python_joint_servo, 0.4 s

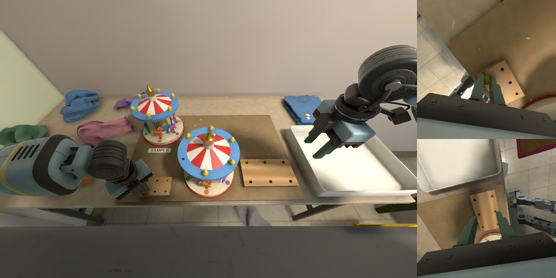R joints 136 65 -105 124 -80 89 -33, 403 -299 213, 0 0 -100, -100 -1 0, 43. L joints 96 59 -94 134 70 -82 -59, 340 231 41, -1 -1 -100, 70 -71 0, 14. Torso joints 431. Base. Head 0 51. Camera 176 0 534, 62 0 -78, 0 -100 0
right.servo_j([2.369, 1.137, -1.828, 2.161, -1.389, 1.561, -0.580])
right.gripper.move(0.043)
left.servo_j([1.672, 1.023, -1.648, 2.330, 1.217, -1.432, -1.022])
left.gripper.move(0.014)
torso.move(0.431)
base.move(0.000, 0.000, 0.000)
head.move(0.000, 0.898)

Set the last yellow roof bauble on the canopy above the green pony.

left.servo_j([1.719, 1.027, -1.600, 2.362, 1.293, -1.482, -0.989])
left.gripper.move(0.000)
